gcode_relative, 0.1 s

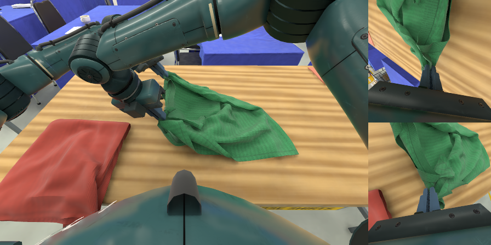R 404 68 924, 25 -39 -88, -20 -91 35, 3. L 624 77 927, 29 -50 -81, 7 86 -51, 3. Base. Head 0 48. Camera 108 0 1224, 67 0 -74, 0 -100 0

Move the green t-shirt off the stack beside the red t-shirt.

T1 G91 G1 X0.9 Y6.0 Z-10.1 A-0.1 B0.6 C0.1 S2.4
T2 G91 G1 X-0.5 Y5.9 Z-9.8 A0.9 B-0.1 C0.5 S3.0
